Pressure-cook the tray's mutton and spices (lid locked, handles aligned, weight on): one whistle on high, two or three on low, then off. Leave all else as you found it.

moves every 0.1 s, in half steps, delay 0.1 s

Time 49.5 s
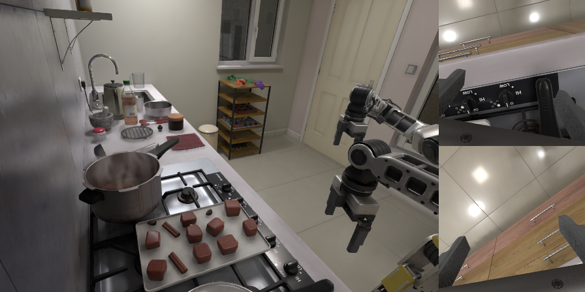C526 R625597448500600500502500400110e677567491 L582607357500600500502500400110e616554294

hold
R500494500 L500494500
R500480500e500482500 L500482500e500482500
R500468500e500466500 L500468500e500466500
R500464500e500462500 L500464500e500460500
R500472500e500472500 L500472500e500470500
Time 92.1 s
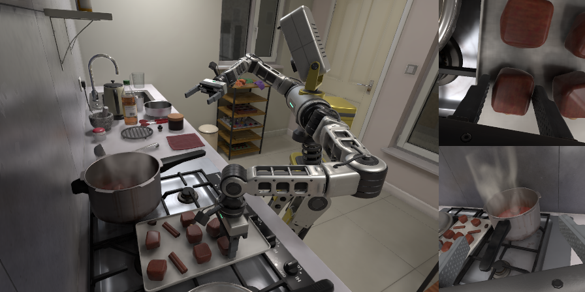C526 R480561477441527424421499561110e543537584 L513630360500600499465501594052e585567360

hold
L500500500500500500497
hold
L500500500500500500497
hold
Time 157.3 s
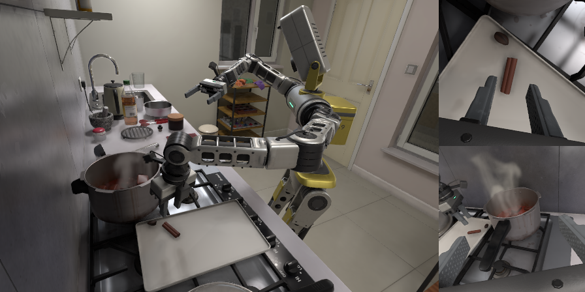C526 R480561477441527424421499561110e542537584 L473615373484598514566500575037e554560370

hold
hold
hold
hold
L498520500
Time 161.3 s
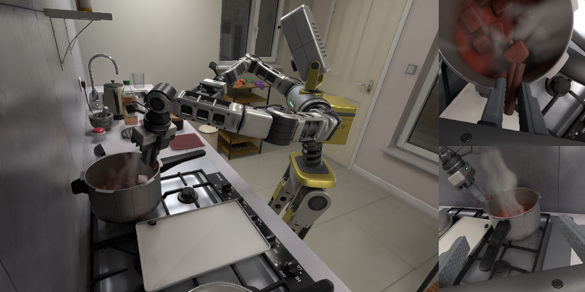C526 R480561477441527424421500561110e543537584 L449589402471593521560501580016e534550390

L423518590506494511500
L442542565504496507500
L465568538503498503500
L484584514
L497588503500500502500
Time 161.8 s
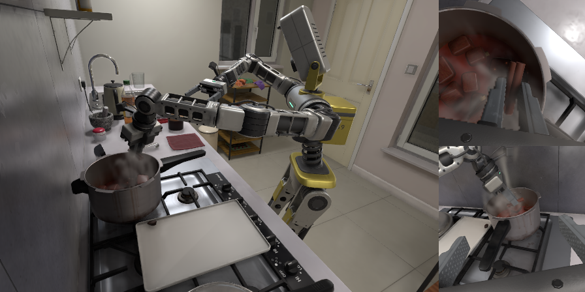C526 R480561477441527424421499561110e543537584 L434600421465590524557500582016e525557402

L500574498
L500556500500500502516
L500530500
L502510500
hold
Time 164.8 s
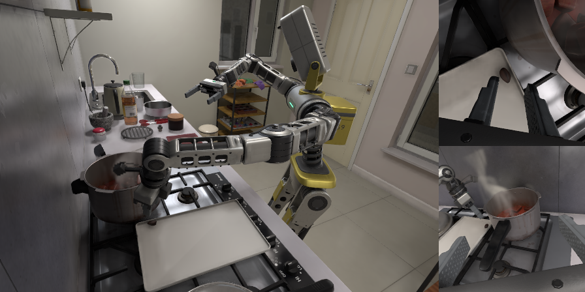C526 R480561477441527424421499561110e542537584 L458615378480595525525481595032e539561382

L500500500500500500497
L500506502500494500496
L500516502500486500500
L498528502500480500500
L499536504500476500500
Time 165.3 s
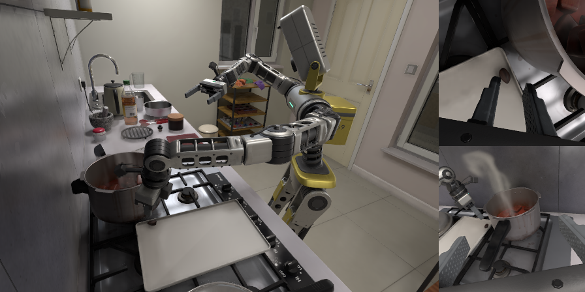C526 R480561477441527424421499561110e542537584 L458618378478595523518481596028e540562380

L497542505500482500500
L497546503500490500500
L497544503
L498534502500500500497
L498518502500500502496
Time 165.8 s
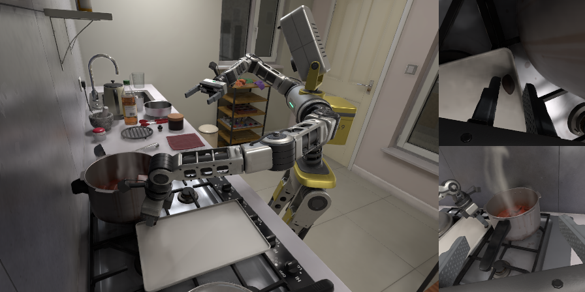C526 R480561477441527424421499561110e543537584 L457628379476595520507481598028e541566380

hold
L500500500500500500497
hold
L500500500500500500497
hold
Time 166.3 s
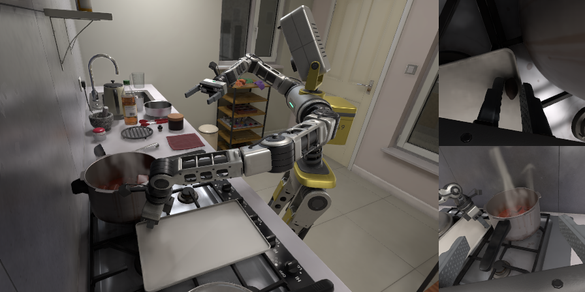C526 R480561477441527424421499561110e543537584 L457631379476595520507481598018e541567380

L500500500500500500497
hold
hold
L500500500
hold
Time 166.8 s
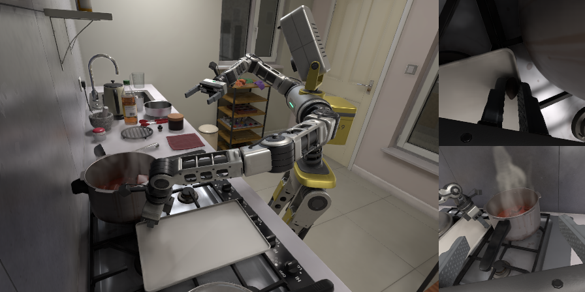C526 R480561477441527424421499561110e542537584 L457631379475595520507481598016e540567380

hold
L502478498
L503452495
L507420492
L508394490500500502500
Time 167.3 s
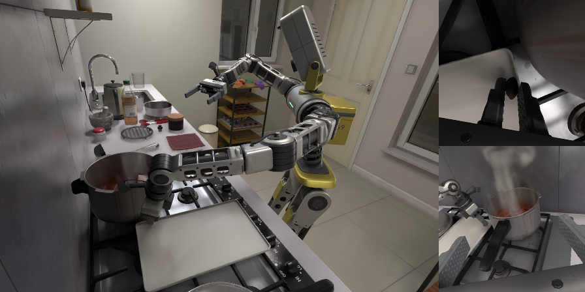C526 R480561477441527424421499561110e542537584 L457626379475595521507481598016e541565379

L508380488501500506500
L506380489500500510500
L493388506501500512500
L475400526501500514500
L447436558499500516500
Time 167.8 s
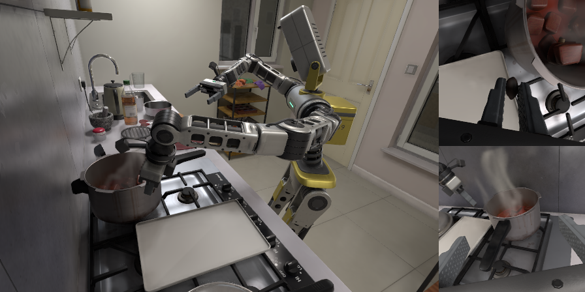C526 R480561477441527424421499561110e542537584 L457592378467592521509481598016e545553378

L425474581499500516500
L416496594501500516500
L416500594501500516500e452492553
L418500593499500516500e451494559
L419498591500498518500
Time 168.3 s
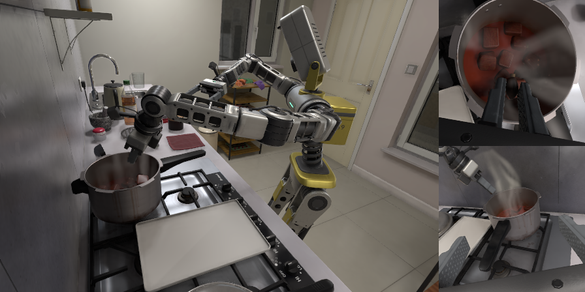C526 R480561477441527424421499561110e542537584 L437586401454586522512482598016e532550391

L424516584501498516500
L435534571501500512500
L459556546500500508500
L480574521
L493586506
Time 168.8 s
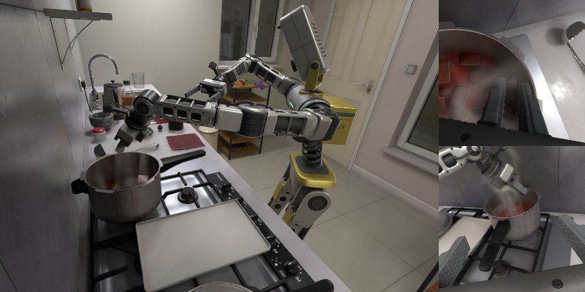C526 R480561477441527424421500561110e542537584 L422595420445580522513483598016e524557404

L498584500500500502500
L500570498
L502552500500500500516
L502528500500500500500
L500510500
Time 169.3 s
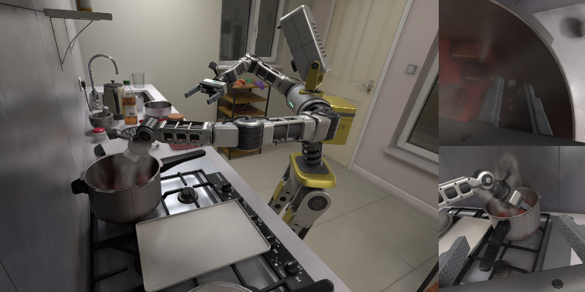C526 R480561477441527424421499561110e542537584 L421614420444580522513482598032e524565403

hold
hold
hold
hold
L500478500
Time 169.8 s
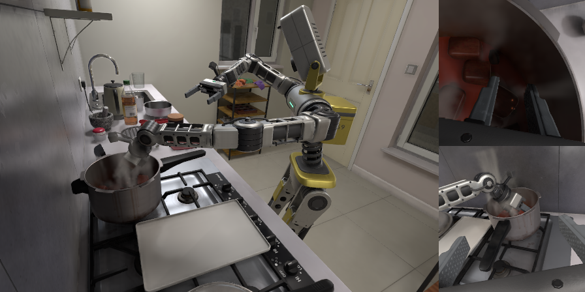C526 R480561477441527424421499561110e542537584 L421614420444580522513482598032e524565403

L500452500
L503418497
L512400489498498500500
L536416470497494503500
L561446450495492503500
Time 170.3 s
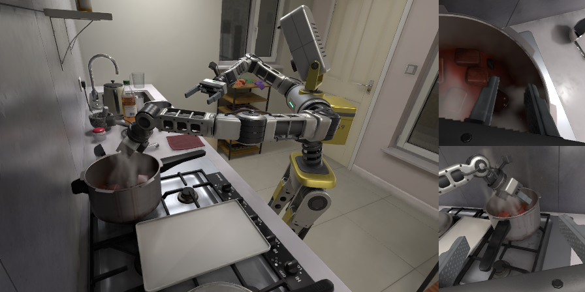C526 R480561477441527424421500561110e542537584 L423596419443580520512484598032e528555397

L580472436495490503500
L591490429495488505500
L596500424493486506500e598498414
L596502422493486504500e599508428
L596502424493488504500e601520438
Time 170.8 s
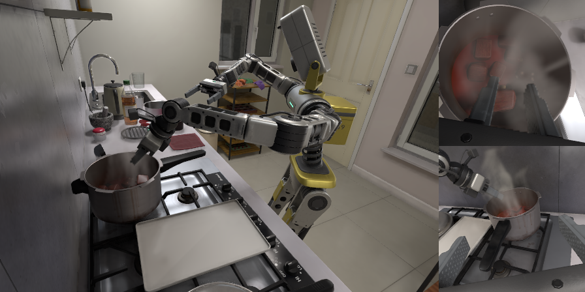C526 R480561477441527424421500561110e542537584 L443590402438578510503489599032e547552376

L598504424493488504540e601528448
L598504422493486506540
L596506422493486504540
L596508422493486504517
L596508422491486504500
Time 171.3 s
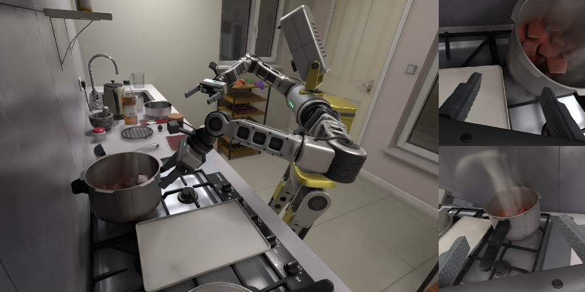C526 R480561477441527424421499561110e542537584 L472591378433574496489496599088e580564361

L598510422491486506500
L598508422493486506500e600558507
L596510422493486504500e596560516
L594510425493486504500
L596510424491486504500
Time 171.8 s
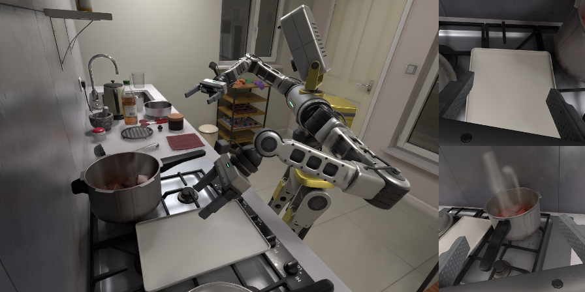C526 R480561477441527424421499561110e542537584 L495593358431570483477502597090e602576361

L598508424491486506500
L596506422493486506500e576542541
L596508422493486506500e565538543
L596508424493486504500e561532544
L595508427493486504500e552526542
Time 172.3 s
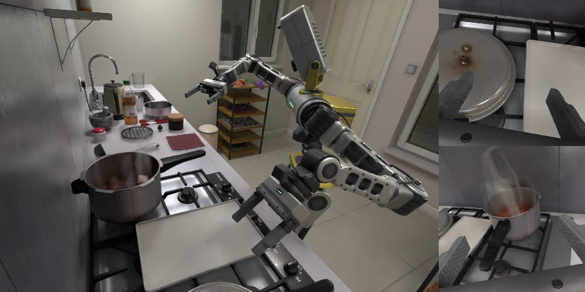C526 R480561477441527424421500561110e542537584 L524596334430564467463508593090e628589374

L579506438493488506500e538520535
L554504456495490503500e526512525
L529502475e511506512
Le503502503
hold
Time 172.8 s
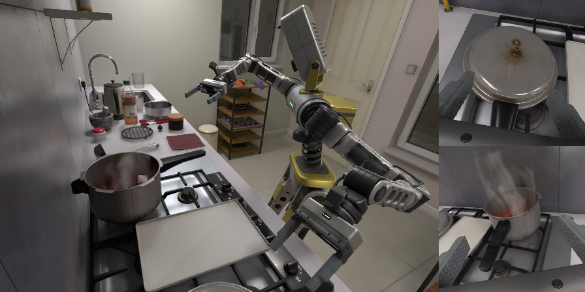C526 R480561477441527424421499561110e542537584 L540597322432560459456511589090e634592379

hold
hold
R499498515500506498500 L502522502500500500482
R497494533501514496500 L507550503
R495488564503524495500 L513580503498500498500e516528529
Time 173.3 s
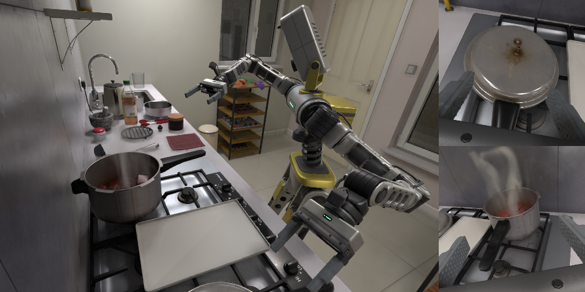C526 R480561479439528426423500563110e544537586 L540600322432561459455510589072e635593381

R493484590505536493500e542482542 L515600503497502497500e521520530
R492484608504544491500e550480544 L511592504497502497500e524492517
R492482616504546491500e552478542 L507572503e521472504
R493482618504548489500e551480536 L502558502e512474497
R493482620506548489500e547482531 L500552502e505478495
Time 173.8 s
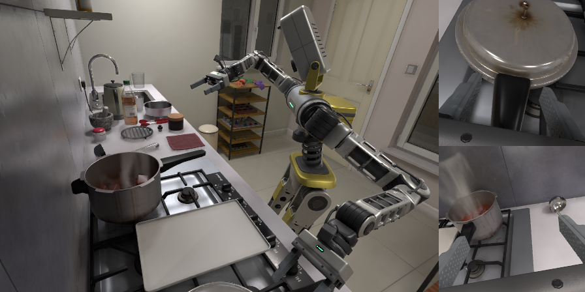C526 R479556506419535453451503587110e557532597 L543623323433561458457513589072e640592385

R495484620506548489500e544486525 L500548500e502480491
R495482620506548491500e541488522 L500540500500500500460e500482490
R498482613506546491500e534490517 L502522500500500500460
R497484603504542491500e527492513 L500506500500500500460
R498488576503532493500e518494506 L500502502502500500490
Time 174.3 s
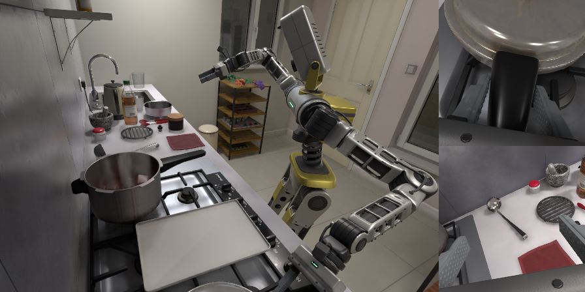C526 R479552535411544489489502599110e566530602 L543632322433561458456513589052e640588383

R498492547503520495500e509496504 L500502500502500500490
R499498523e504498501 L500502500500500500490
hold
hold
hold
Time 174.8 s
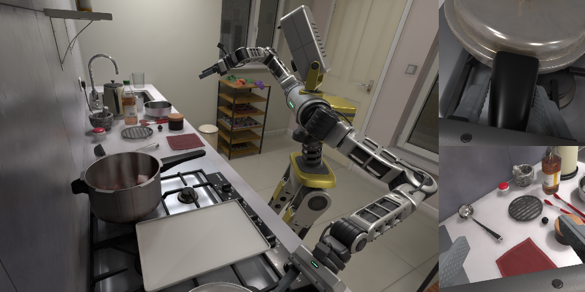C526 R479550547412547505505500600110e569529603 L543632323433561458456513589052e641589383

hold
hold
L498490500497502505500e504490499
L498474498494504511500e511480502
L496448499491504516500e514460499
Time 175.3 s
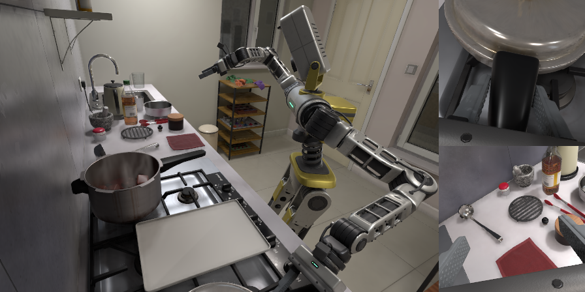C526 R479550547412547505505500600110e569529603 L543632323431559458456513589052e642587383

L494430501491502516500e516444497
L490412510492500512500e514438497
L482404520495498507500e508456498
L464406542499496504500e500498500
L450412562501492504500
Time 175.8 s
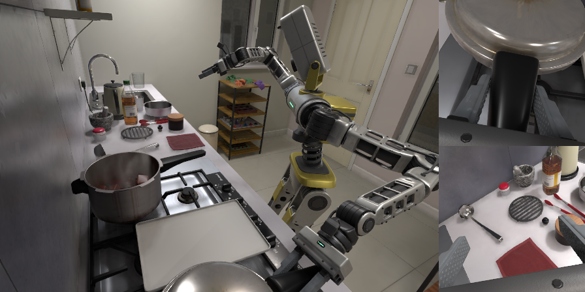C526 R479550547412547505505500600110e569529603 L540612326428554456455513588052e643575382

L443412569499490506500
L441414570499490506500
L440418572499492506500
L438424575499492506500
L436428575499490506500
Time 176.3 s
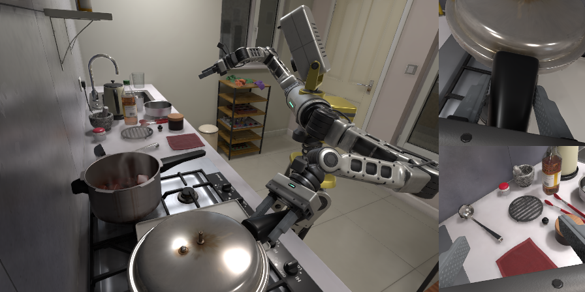C526 R479550547412547505505500600110e569529603 L525590345434555449445511583052e629575371

L433432578499490506500
L431438580499490506500
L430444582499490506500
L428450585499490506500
L425456588499490504500
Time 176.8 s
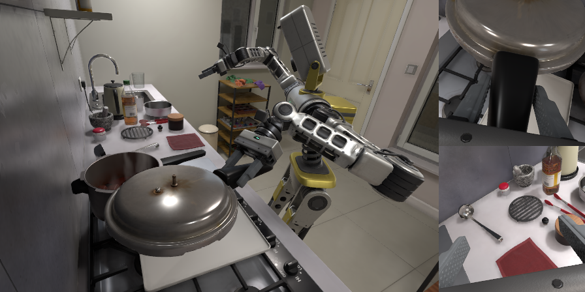C526 R479550547412547505505500600110e569529603 L507574367440556442435508575052e592565360

L423464588499488504500
L421472590497488507500e354456535
L421478590497490507500
L423478590499490506500e381452564
L422488592499488504500e393442576
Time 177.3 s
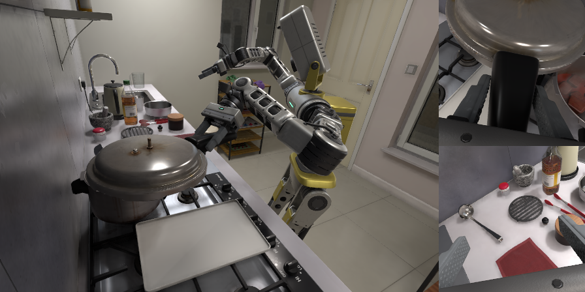C526 R479550547412547505505500600110e569529603 L487567392448556435425506566052e552554372

L421490590497488505500e406436588
L421492590497488505500e420436597
L421494590497488507500e432434611
L419494589497488507500e440436623
L421496588497488505500e451446635
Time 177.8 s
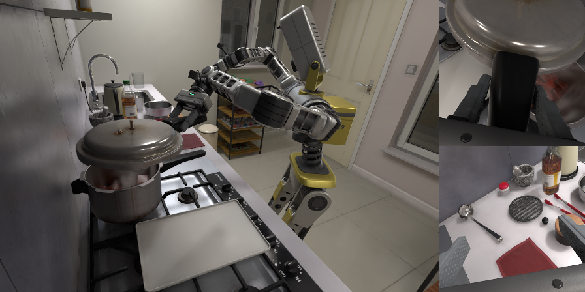C526 R479550547412547505505500600110e569529603 L466566417457557430416503554052e531536401

L425494581497488505500e457472634
L430492574497488507500e460504627
L442496562497492505500e467522611
L455498546495494503500e481526592
L473498526
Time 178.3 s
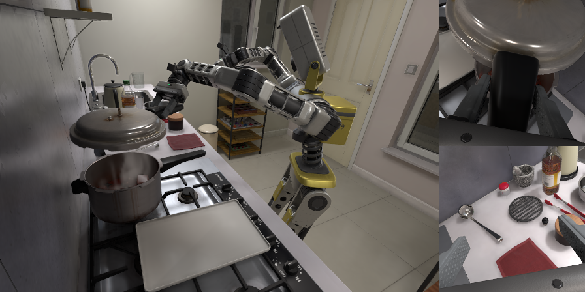C526 R479550547412547505505500600110e569529603 L448566437465557426410501544052e523537434

R502498500 L490496510497500503500
hold
L502496498495500503500
hold
L500496500494500501500
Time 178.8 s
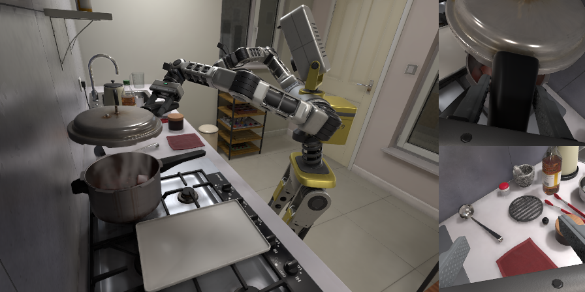C526 R479550547412547504505500600110e569529603 L446566439465556425410500543052e522538437

L500508500
L502528500
L502552498498502500500
L501572496502502498500
L501584494502502498500
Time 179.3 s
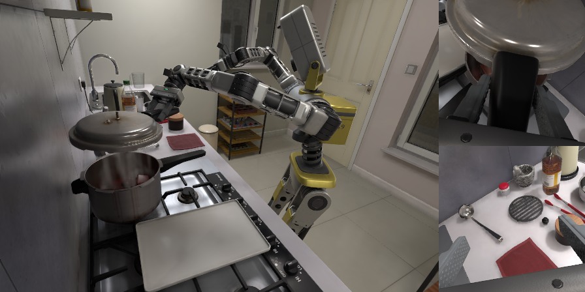C526 R479550547412547504505500600110e569529603 L445575439465557426410501544052e521542434

L501588496502502498500
L503574497
L503554497500500500500
L502528498
L500510500
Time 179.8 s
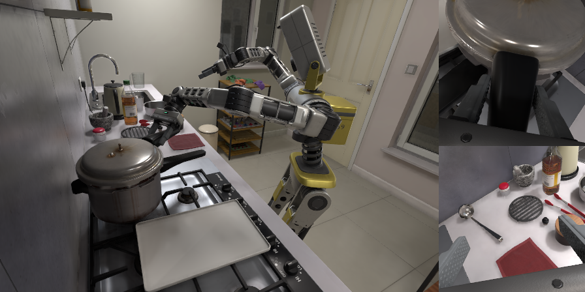C526 R479550547412547504505500600110e569529603 L446595438466562429410501544052e519550430

hold
L502494502
hold
hold
hold
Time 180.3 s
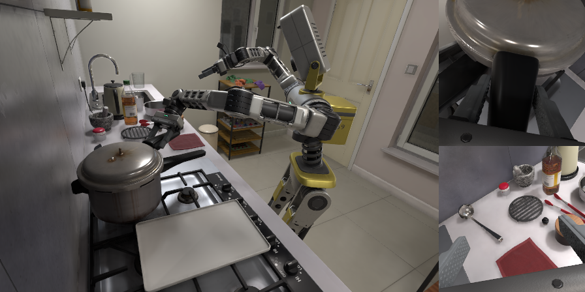C526 R479550547412547504505500600110e569529603 L446596438466562429410501544052e519550430

hold
L500492502
hold
hold
hold
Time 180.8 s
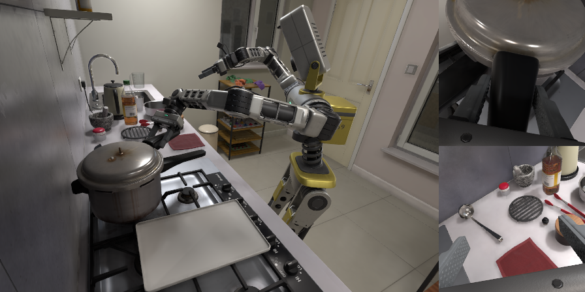C526 R479550547412547504505500600110e569529603 L446595438466562429410501544052e519550431

L502504500
L502510500498502502500
L502512500
L502508498
L502508498
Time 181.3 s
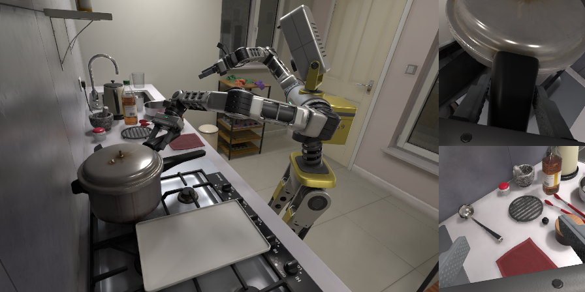C526 R479550547412547504505500600110e569529603 L446598438465563430411500545052e519550429

L502506498
L500504500
L496504501502498502500
L494504501
L495504503
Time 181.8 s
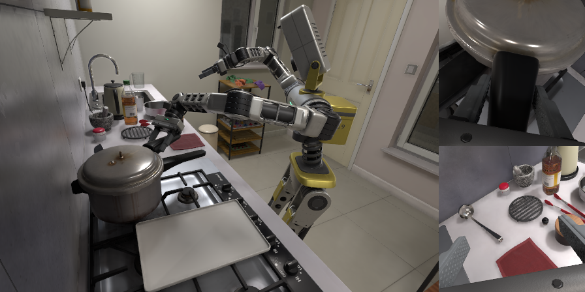C526 R479550547412547504505500600110e569529603 L446599438466561429411502545052e518552430

L497504505
L499506506
L502506508501502504500
L504506507
L505508503
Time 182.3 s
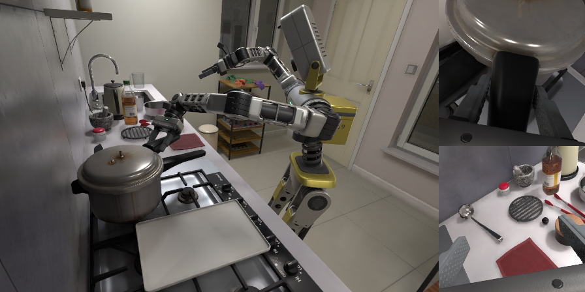C526 R479550547412547504505500600110e569529603 L446599439465560428411502545052e518552431

L504506499
L504504499
L502504498
L500504498
L498504498
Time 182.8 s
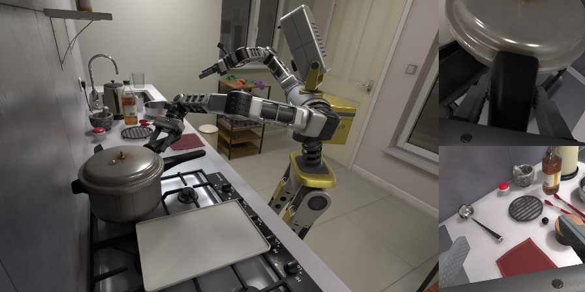C526 R479550547412547504505500600110e569529603 L446600439464560429411501546051e518552430

hold
hold
hold
hold
hold
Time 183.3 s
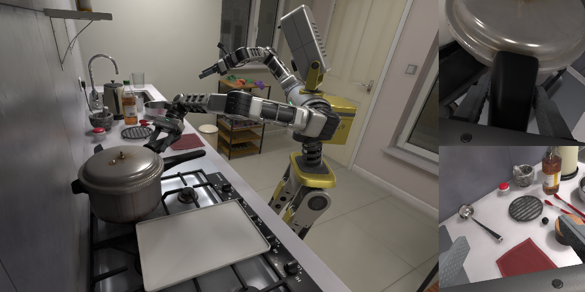C526 R479550547412547504505500600110e569529603 L446600439465560429411501545051e518552431

hold
R494508481502494498460 L500500498502498502518
R489518457501484496460 L500496498506498499500
R480530427505472493460 L500478500
R475542403507462492500 L503454503502500502500
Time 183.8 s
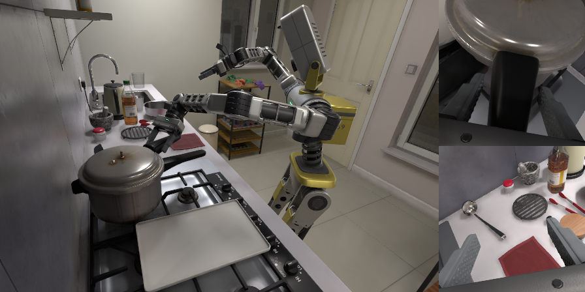C526 R477553541413549498497499600058e565529600 L446599438466562430411501545069e518551430

R474548387506456491500e446500456 L508432509500506502500
R475548385506456489500e444498449 L514422507500516500500
R476546389506456491500e444504447 L523448501500530500500
R477546390506456491500e443514445 L532484495498544502460
R477548390506456491500e442522439 L537504492498556502460
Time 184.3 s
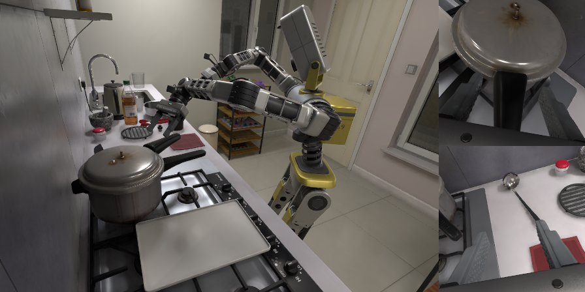C526 R469565511425558468458495591058e549530586 L450584440453562437420500560069e523540417

R476548387506456491500 L543508493500562502460
R478546386506454489500 L548510496500564502471e562492389
R478548386506454489500 L551512497500566502500e569504393
R478550388506456491500 L551514499500566502500e576520396
R479550390506456491500 L553512499500566502500e585532400
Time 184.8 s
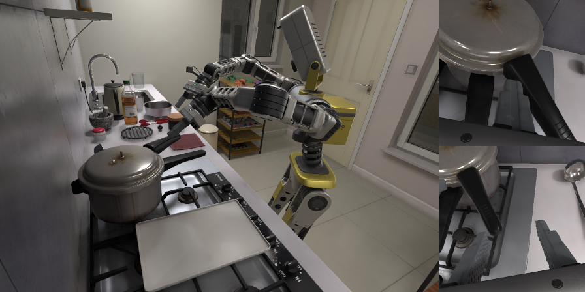C526 R462579480451568445424497565058e531543565 L462586438424560475467498594000e540540387

R481550410505464493500 L555512499498566502500
R486550435503476495500 L555510499498566502500
R489550457502488498500 L557510498500566502500
R490552471 L559510498500566502500
R490546482 L555510499500560502500
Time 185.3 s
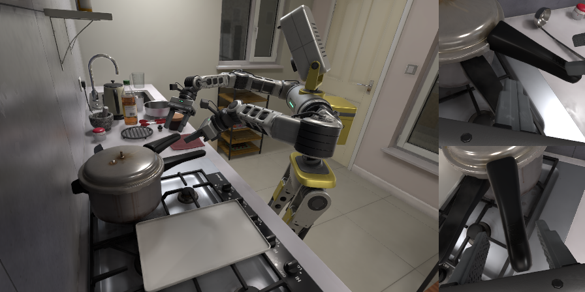C526 R457592461469572438411500545058e526557545 L478589437422558524529499596000e567555365

R491536486 L549508500500554502500
R494526491500500500460 L545510499498552502500
R497514495500500500460 L543520499498550502500
R500504498500500500463 L537536502498544502500
L520554508500528502500
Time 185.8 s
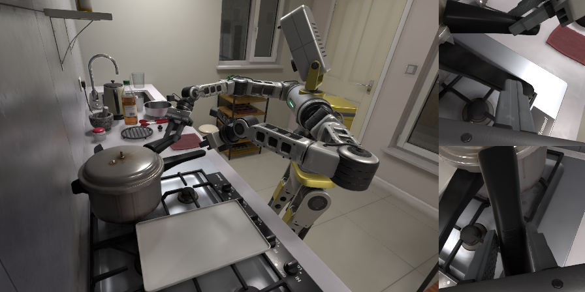C526 R456599458469572438411500545034e526560541 L491593436442556558571500571000e581565361

L504562509500514502500
L498558511
L498544509
L497522503
hold
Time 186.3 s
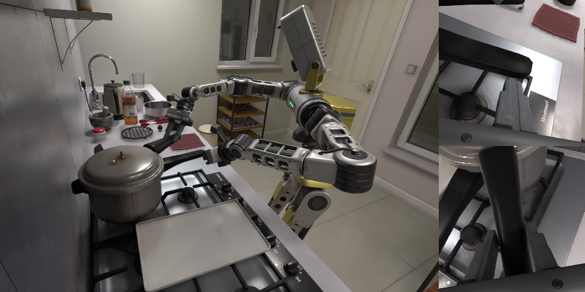C526 R456599458469572438411500545034e525560541 L492607439447556564577500564000e578565361

hold
L500500500
hold
hold
hold
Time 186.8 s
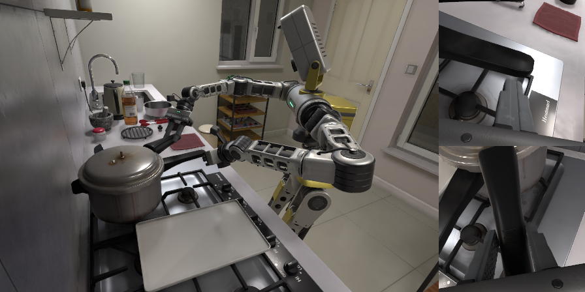C526 R456599458469572438411500545034e526560541 L492607438447556564577500564000e578565361

L495500507
L489500515
L484502520500498500500
L483502524500494500500
L480500529500490500500e463492508
